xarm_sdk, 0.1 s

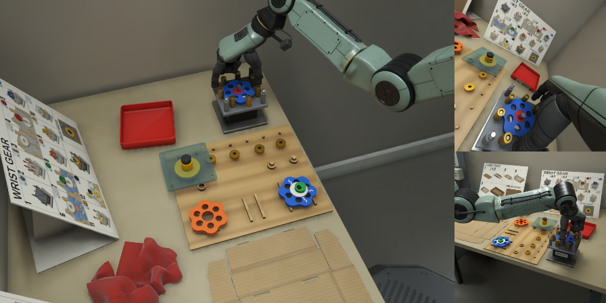R 752 -95 936, 0 1 -100, 81 59 0, 69, tips 20 -4 149, 20 116 150, 8 52 90, -13 48 80. Base. Camera 263 716 1786, 34 -53 -77, -85 -52 -2
arm.set_servo_cartesian([751.6, -94.8, 936.5, 179.8, -0.3, 125.9])
arm.set_gripper_position(511)
arm.move_thumb(19.7, -4.0, 148.5)
arm.move_index(19.6, 116.2, 150.2)
arm.move_middle(8.0, 52.4, 89.5)
arm.move_ring(-13.3, 48.3, 79.6)
base.move(0.0, 0.0, 0.0)

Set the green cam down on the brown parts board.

arm.set_servo_cartesian([751.9, -94.9, 964.3, 180.0, 0.0, 125.8])
arm.set_gripper_position(512)
arm.move_thumb(19.5, -4.3, 148.4)
arm.move_index(20.0, 116.2, 150.2)
arm.move_middle(8.0, 52.3, 89.1)
arm.move_ring(-13.3, 48.3, 79.7)
base.move(0.1, 0.0, 0.0)
